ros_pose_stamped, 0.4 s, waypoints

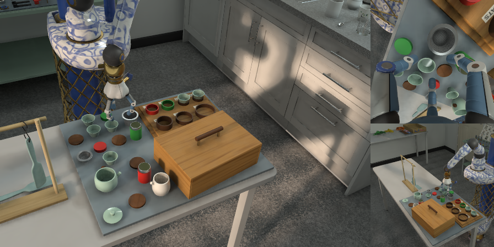R 460 18 92, 0 0 -100, 99 14 0, 66, tips 0 -41 147, 36 20 147, -35 20 146. Base. Camera 1551 -264 979, -68 36 -64, 43 90 6
pose: {position: {x: 0.4598, y: 0.0179, z: 0.0923}, orientation: {x: -0.656, y: -0.755, z: -0.001, w: 0.003}}
gripper: {position: 0.0657}
thumb: {thumb_x: 0.0000, thumb_y: -0.0409, thumb_z: 0.1465}
index: {index_x: 0.0355, index_y: 0.0205, index_z: 0.1466}
middle: {middle_x: -0.0352, middle_y: 0.0204, middle_z: 0.1464}
base: {forward: 0.0000, left: 0.0000, turn_left: 0.000}

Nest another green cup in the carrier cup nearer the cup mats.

pose: {position: {x: 0.4635, y: -0.0124, z: 0.0667}, orientation: {x: -0.675, y: -0.738, z: 0.001, w: 0.001}}
gripper: {position: 0.0659}
thumb: {thumb_x: 0.0000, thumb_y: -0.0407, thumb_z: 0.1466}
index: {index_x: 0.0348, index_y: 0.0200, index_z: 0.1466}
middle: {middle_x: -0.0355, middle_y: 0.0204, middle_z: 0.1464}
